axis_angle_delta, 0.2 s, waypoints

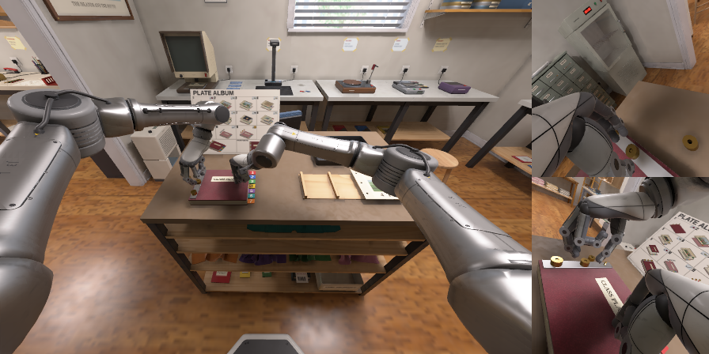R 636 110 43, 1 18 -98, 77 63 12, 0, tips 22 48 87, 18 55 135, 7 47 80, -11 44 72. L 637 260 69, 0 -1 -100, 91 -42 0, 34, tips 15 -26 134, 25 -76 136, 7 -76 136, -11 -43 71. Base. Head 0 42. Camera 138 0 516, 74 0 -67, 0 -100 0

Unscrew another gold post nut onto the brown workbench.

right position: 0.0 -0.1 -0.9; rotation: -0.74 0.65 -0.15 0.6; thumb: 0.0 0.0 0.0; index: -0.2 0.9 0.2; middle: -0.1 0.0 -0.1; ring: 0.0 0.0 0.0
left position: 0.1 0.0 -0.1; rotation: 0.98 0.11 0.16 0.3; gripper: 3.4; thumb: -0.1 0.0 0.0; index: 0.0 0.0 0.0; ring: 0.0 0.0 0.0
base: 0.0 0.0 0.0
head: 0.2 0.1
